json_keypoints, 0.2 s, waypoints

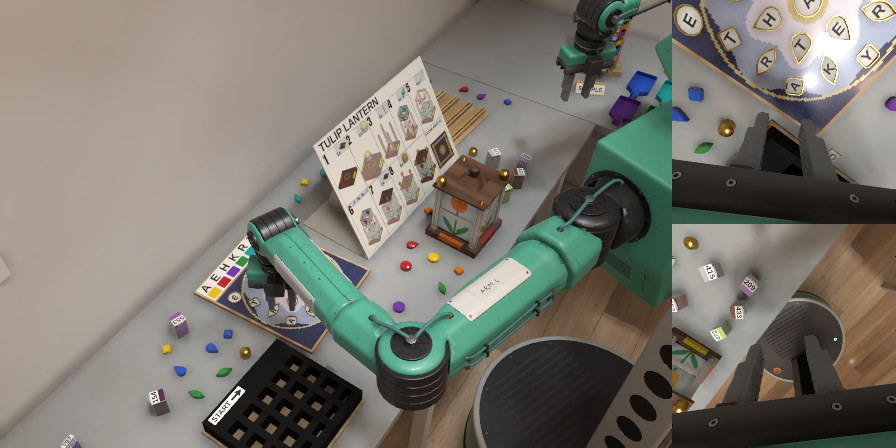R 401 -146 262, -1 -1 -100, -38 -92 1, 40. L 401 656 96, -2 0 -100, -63 -77 1, 30. Base. Camera -318 1025 1176, 56 -39 -73, -58 -82 -1
{"right": {"points": [402.2, -145.3, 381.8, 412.7, -118.7, 261.5, 389.9, -173.9, 262.1]}, "left": {"points": [402.5, 656.7, 216.1, 384.9, 637.0, 96.4, 416.4, 675.6, 95.8]}, "base": [0.0, 0.0, 0.000]}

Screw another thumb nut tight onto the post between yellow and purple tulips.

{"right": {"points": [402.4, -145.6, 381.6, 412.8, -119.0, 261.3, 390.0, -174.2, 261.9]}, "left": {"points": [398.7, 713.3, 204.6, 385.8, 691.3, 84.7, 408.5, 735.5, 84.5]}}
